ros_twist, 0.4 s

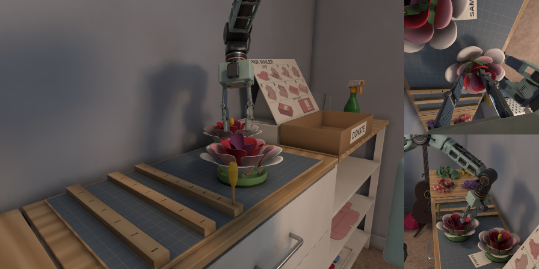R 527 -224 948, -25 30 -92, -90 -43 10, 50. Base. Camera 75 369 1108, 69 -68 -25, -71 -70 -3

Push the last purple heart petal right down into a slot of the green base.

twist: {linear: {x: -0.009, y: 0.014, z: -0.047}, angular: {x: 0.13, y: -0.01, z: -0.05}}
gripper: {position: 0.050}
cmd_vel: {linear: {x: 0.000, y: 0.000}, angular: {z: 0.000}}
